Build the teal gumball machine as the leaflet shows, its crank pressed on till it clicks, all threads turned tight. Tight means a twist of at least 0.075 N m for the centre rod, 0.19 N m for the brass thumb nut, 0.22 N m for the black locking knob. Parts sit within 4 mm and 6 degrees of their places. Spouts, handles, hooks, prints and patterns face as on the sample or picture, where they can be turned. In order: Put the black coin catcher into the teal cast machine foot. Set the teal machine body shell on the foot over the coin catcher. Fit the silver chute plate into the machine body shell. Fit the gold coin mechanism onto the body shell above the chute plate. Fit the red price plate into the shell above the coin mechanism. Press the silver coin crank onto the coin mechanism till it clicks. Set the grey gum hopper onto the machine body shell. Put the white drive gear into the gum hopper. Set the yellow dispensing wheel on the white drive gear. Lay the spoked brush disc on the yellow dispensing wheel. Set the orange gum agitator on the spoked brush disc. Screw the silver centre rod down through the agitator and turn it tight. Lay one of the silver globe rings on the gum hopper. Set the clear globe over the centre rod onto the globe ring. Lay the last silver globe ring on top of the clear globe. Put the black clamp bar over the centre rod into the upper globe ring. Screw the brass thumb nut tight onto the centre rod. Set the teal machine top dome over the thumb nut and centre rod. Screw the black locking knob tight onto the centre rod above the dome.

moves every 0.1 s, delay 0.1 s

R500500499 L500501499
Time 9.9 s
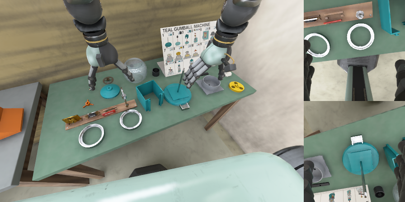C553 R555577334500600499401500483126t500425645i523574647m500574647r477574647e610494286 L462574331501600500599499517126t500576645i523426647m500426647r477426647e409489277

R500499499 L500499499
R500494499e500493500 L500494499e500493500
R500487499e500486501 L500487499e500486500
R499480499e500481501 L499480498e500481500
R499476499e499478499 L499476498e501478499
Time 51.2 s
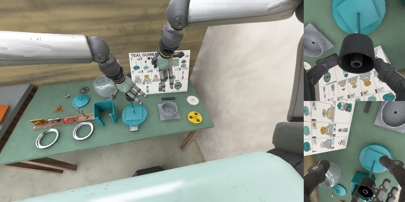C553 R512595367488594532539534414078t500451645i523602629m500547647r477602629e585509315 L470619352517596524415502553051t500539645i523412641m500470647r477412641e401524296

L501500495
L500501496
L499501497
L498501497
L498501499
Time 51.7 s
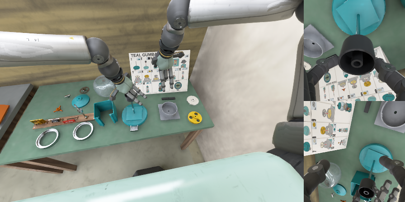C553 R512595367488594532539534414078t500451645i523602629m500547647r477602629e585509315 L470619351517596524415502553051t500539645i523412641m500470647r477412641e399524295

L498501501
L500500501
L503500500
hold
hold
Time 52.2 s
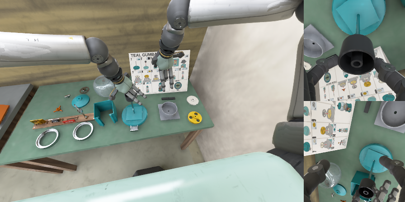C553 R512595367488594532539534414078t500451645i523602629m500547647r477602629e585509315 L470619352517596524415502553051t500539645i523412641m500470647r477412641e400524295

hold
hold
L500501499
hold
L500501499
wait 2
L501509499
L500517499501500499500
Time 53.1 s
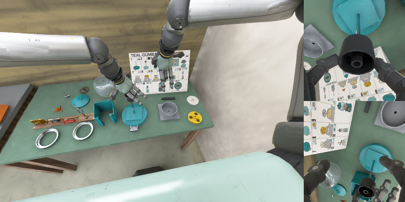C553 R512595367488594532539534414078t500451645i523602629m500547647r477602629e585509315 L470621352517596524415502553051t500539645i523412641m500470647r477412641e400525296

L500522498503500498500
L500523498506501496500
L500521497507501495500e485517495
L500520497508500495500e487516495
L500520497508500495500e486517494
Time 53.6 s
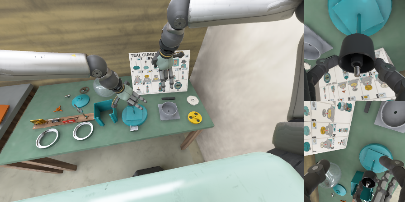C553 R512595367488594532539534414078t500451645i523602629m500547647r477602629e585509315 L470632352524591533416502554051t500539645i523412641m500470647r477412641e394534295

L500521498507500495500
L501523498507500495500
L501524498507500495500
L501526498505501496500
L501528498503501498500
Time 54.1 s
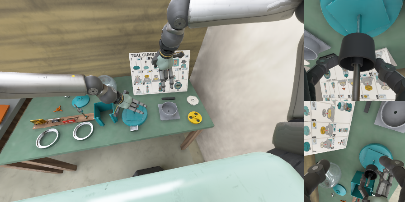C553 R512595367488594532539534414078t500451645i523602629m500547647r477602629e585509315 L469645351531585544416502554051t500539645i523412641m500470647r477412641e388546292

L501529499e502517503
L502530499
L502529499
L502526499
L502520499
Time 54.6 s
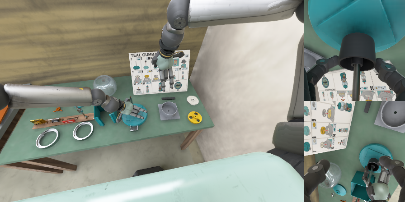C553 R512595367488594532539534414078t500451645i523602629m500547647r477602629e585509315 L469660351531584545416502554051t500539645i523412641m500470647r477412641e390556293

L502514499
L502507499
hold
hold
hold
L500501500500500500500
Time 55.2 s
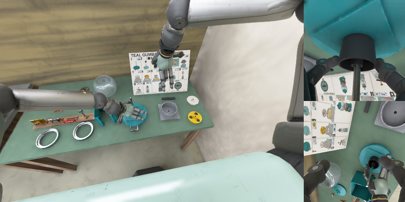C553 R512595367488594532539534414078t500451645i523602629m500547647r477602629e585509315 L469663352531584545416502554051t500539645i523412641m500471646r477412641e391558293

hold
hold
hold
L500500499
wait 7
L501502499t500490499i500499499m500513497r500499499
L501503499t500496500m500505499
L501501497t500501500i500499500m500499500r500499500
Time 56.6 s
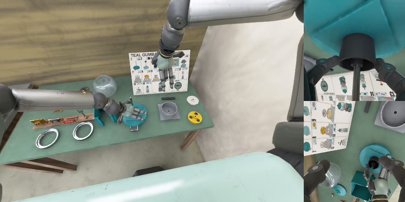C553 R512595367488594532539534414078t500451645i523602629m500547647r477602629e585509315 L469663352531584545416502554052t500539645i523414642m500470646r477414642e390558293

L499498496i500498499r500498499
L497492493m500499500
L495485490t500501500m500499500
L492476486t500502500m500497500
L489470483t500506500i500496497m500492500r500496497
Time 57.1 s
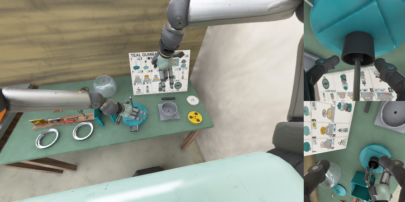C553 R512595367488594532539534414078t500451645i523602629m500547647r477602629e585509315 L467656347531584545416502555056t500542645i523412641m500468646r477412641e386554290

L488464483t500507500i500493495m500488500r500493495e482474486
L490460485t500505500i500489491r500489491
L494460491t500502500
L498464496t500499500i500493495r500493495
L500472499t500498500i500494496r500494496
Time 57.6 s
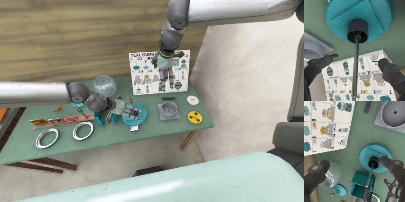C553 R512595367488594532539534414078t500451645i523602629m500547647r477602629e585509315 L463635341531584545416502554073t500547645i523405636m500457647r477405636e378541282

L501482500
L500491500i500496496r500496496
Li500496496r500496496
hold
Li500498498r500498498
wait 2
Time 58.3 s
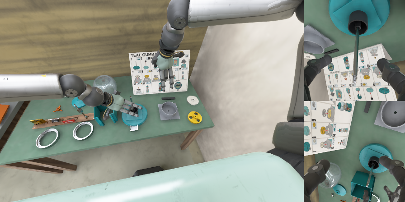C553 R512595367488594532539534414078t500451645i523602629m500547647r477602629e585509315 L463630341531584545416502554071t500546645i523404635m500457646r477404635e378538281

L501501499
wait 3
Lt500503501m500496501
Lt500518500i500495496m500481500r500495496
Lt500539493i500494494m500466495r500494494
Lt500548485i500492493m500452486r500492493
Lt500542481i500494494m500457482r500494494
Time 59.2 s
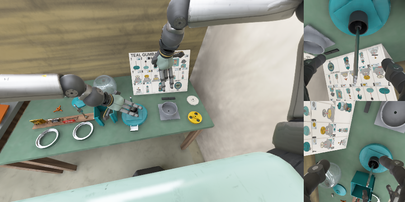C553 R512595367488594532539534414078t500451645i523602629m500547647r477602629e585509315 L463630341531584545416502554116t500567644i523401633m500434646r477401633e378538281

hold
Lt500514489m500488491
Lt500507494i500496496r500496496
hold
R502500499 L500501499500499500500t500490508i500500499m500501501r500500499
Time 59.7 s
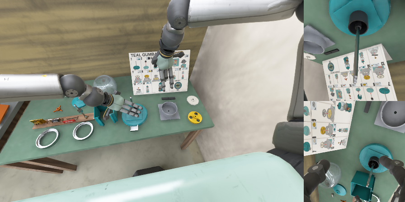C553 R512595367488594532539534414078t500451645i523602629m500547647r477602629e585509315 L463630341531584545416502554126t500600627i523399631m500399629r477399631e378538281

R510501500 L496502498498497500500t500489509i500505502m500505503r500505502
R519501501501500499500 L491503497497494501500t500488510i500509504m500509505r500509504e502495501
R529501502501500497500 L485505497495490501500t500490508i500510504m500512507r500510504
R536501503501500497500 L481507495493486501500t500489508i500507503m500511508r500507503
R532501503501500498500 L477509494492484502500t500494504i500507504m500511508r500507504
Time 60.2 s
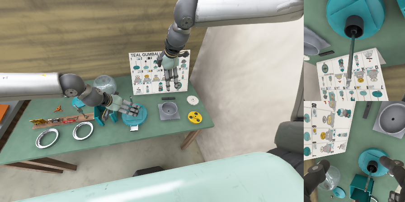C553 R521595368491594533540534415078t500451645i523602629m500547647r477602629e593510312 L458631340525587543410505544126t500589637i523409636m500408635r477409636e378536281

R523501502 L476509495492483502500t500493504i500508506m500511507r500508506
R512501500500501499500 L475510495492483502500t500496502i500504503m500506504r500504503
L475510495492483502500i500504503m500505503r500504503
R500500499500500499500 L475509494492483501500t500501499m500499500e503497502
L475509494492483501500t500498501i500502501m500502501r500502501
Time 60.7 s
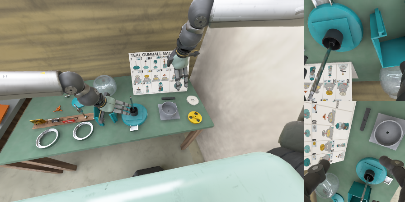C553 R530595369492594533540533415078t500451645i523602629m500547647r477602629e597511310 L444636338510593535401506512126t500581641i523416641m500419643r477416641e378536281

L476509495492484502500t500501500i500501501r500501501
L476509495492484502500t500502499
L477508495492484501500t500497501i500503501m500503501r500503501
L479508496493486501500t500499501i500502501m500501500r500502501
L484506496495489501500t500498501i500502501m500501500r500502501
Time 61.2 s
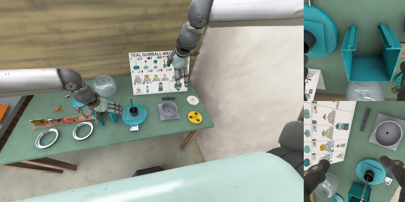C553 R530595369493594533540533415078t500451645i523602629m500547647r477602629e597510310 L430641335499598522402504480126t500581641i523419642m500421644r477419642e378537281

L490504497496493501500t500495502i500503501m500502501r500503501
L495502498498496501500t500490504i500505502m500505502r500505502
Lt500490504i500505502r500505502
Lm500504502
Lt500507497i500497499m500495498r500497499
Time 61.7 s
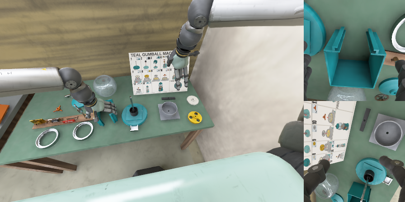C553 R530595369493594533540533415078t500451645i523602629m500547647r477602629e597510310 L426643334496599517404501471126t500573645i523424644m500426645r477424644e378537282

hold
L500501501m500495498
L498503507
L496505513
L494509517e506503507
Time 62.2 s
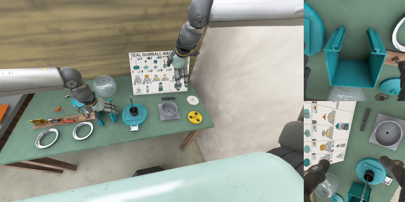C553 R530595369493594533540533415078t500451645i523602629m500547647r477602629e597510310 L426643336496599517404501471126t500580642i523421643m500421644r477421643e379538283

L494513517e507505508
L497517510501500500500e506509507
L499519503e503509504
L500517500e502508503
L500514498e501508502
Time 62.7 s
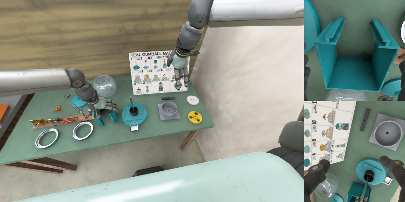C553 R530595369493594533540533415078t500451645i523602629m500547647r477602629e597510310 L424651342496598517404502471126t500581642i523421643m500421644r477421643e381542286

R500501499
L500502499
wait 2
Lt500496503i500501501m500502501r500501501
Lt500493503i500503502m500505502r500503502
Lt500493503i500504503m500505503r500504503
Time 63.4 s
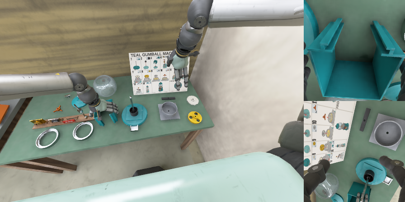C553 R530595369493594533540533415078t500451645i523602629m500547647r477602629e597510310 L424654342496598518404502471126t500580642i523421644m500421644r477421644e382543286

Li500505503r500505503
Lt500499501i500506502m500503502r500506502
Li500507501m500505501r500507501
Lt500499500m500505500
Lt500497501i500504500m500504500r500504500
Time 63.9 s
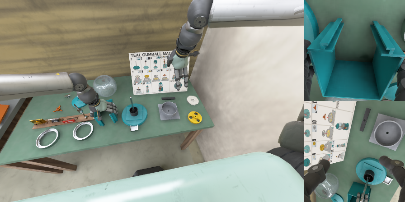C553 R530595369493594533540533415078t500451645i523602629m500547647r477602629e597510310 L424654342496598518404502471126t500576645i523430647m500428647r477430647e381543286

Lt500497500i500504499m500504499r500504499
Lt500496500i500504500m500504500r500504500
Lt500501500i500504500m500504500r500504500
Lt500501500i500499500m500505500r500500501
Lt500492502i500504501m500503501r500504501
Lt500475505i500511502m500509502r500511502
Lt500461505i500520503m500517503r500519502
Lt500460504i500522503m500521503r500522503
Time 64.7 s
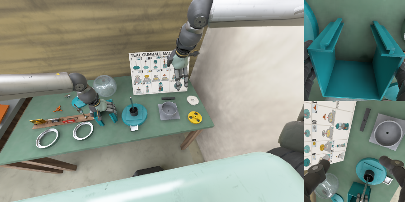C553 R530595369493594533540533415078t500451645i523602629m500547647r477602629e597510310 L423654342496598518404501471117t500569646i523434647m500434647r477435647e381543286

Lt500462503i500524503m500523503r500523503
hold
Lr500524503
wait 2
L501492500500500500500
L501483500
L501472500
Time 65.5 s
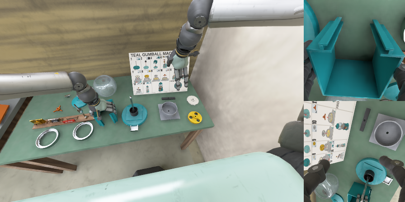C553 R530595369493594533540533415078t500451645i523602629m500547647r477602629e597510310 L424651342497598517404502471115t500568646i523434647m500435647r477435647e381542285

L503463498501501500500
L506456498501502500500
L509453498500503500500e502474496
L512451498500504500500e504472496
L512451497501504501500e504473495
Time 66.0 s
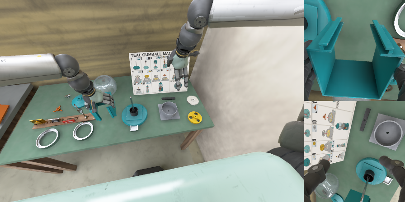C553 R530595369493594533540533415078t500451645i523602629m500547647r477602629e597510310 L428628341498599517403502475115t500568646i523434647m500435647r477435647e380529282

L513451497501504501500e505476496
L514452497500505500500e508473496
L518453497500505500500e513465496
L523456496500504500500e517466498
L532464494501505500500e520474503
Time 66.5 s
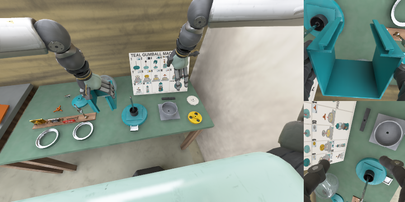C553 R530595369493594533540533415078t500451645i523602629m500547647r477602629e597511310 L437602340499599517401502484115t500568646i523434647m500435647r477435647e386513279

L539475493501505500500e525476506
L544486493500504500500e531478511
L547495492500504500500e532486515
L546499492501504500500e530492516
L540499493501504500500e527495514
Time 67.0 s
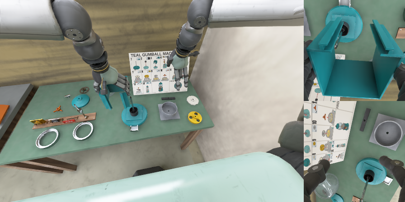C553 R530595369493594533540533415078t500451645i523602629m500547647r477602629e597511310 L461596336500599517400502492115t500568646i523434647m500435647r477435647e401504286

L529499495e520498510
L520499496501501500500e514499506
L510499497501501500500e507499503
Le501499500
hold
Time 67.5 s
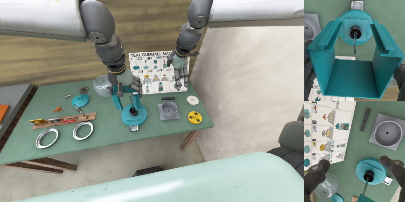C553 R530595369493594533540533415078t500451645i523602629m500547647r477602629e597510310 L471596335501599517400502495115t500568646i523434647m500435647r477435647e408503289

L499499499501500499500
hold
L500498499501500500500t500464503i500525503m500523503
hold
hold
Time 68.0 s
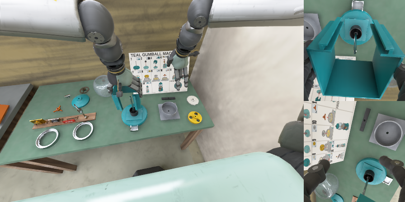C553 R530595369493594533540533415078t500451645i523602629m500547647r477602629e597510310 L471596335501598517400502495116t500568646i523434647m500435647r477435647e408503289

L499502506
L498507514502500500500
L498516520
L499524520502500500500
L499533512e506518513
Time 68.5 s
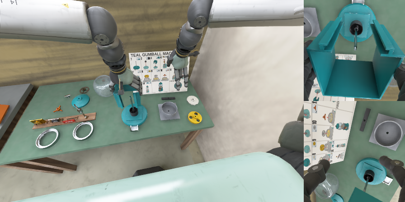C553 R530595369493594533540533415078t500451645i523602629m500547647r477602629e597510310 L470603344501598519400502495115t500568646i523435647m500435647r477435647e410508293

L500537503e504519512
L499540498e503521511
L500539497e503522511
L500540498e503524511
L500539499e504524510
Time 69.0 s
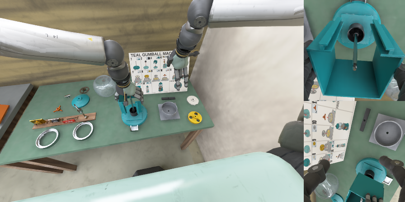C553 R530595369493594533540533415078t500451645i523602629m500547647r477602629e597511310 L470626345501598519400502495115t500568646i523435647m500435647r477435647e412520300

L500538498e504524509
L500534498e505522508
L500526498e504518506
L500517498e501511503
L499507499
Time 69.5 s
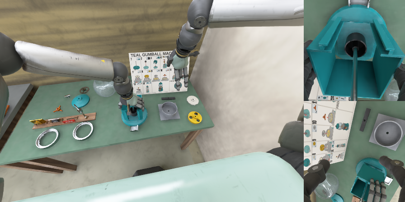C553 R530595369493594533540533415078t500451645i523602629m500547647r477602629e597510310 L470643344501598519400502495115t500568646i523435647m500435647r477435647e414531303

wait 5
L500498499
hold
hold
hold
L502498502500500502500
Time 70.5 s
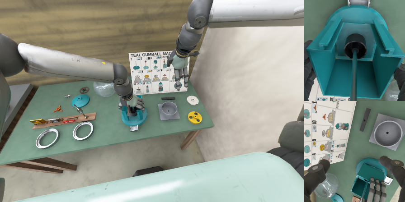C553 R530595369493594533540533415078t500451645i523602629m500547647r477602629e597511310 L470643344501598519400502495115t500568646i523435647m500435647r477435647e414531304

L505499505499500503500
L506501505498500502500
L503504503499499502500
L501505501
L500505499
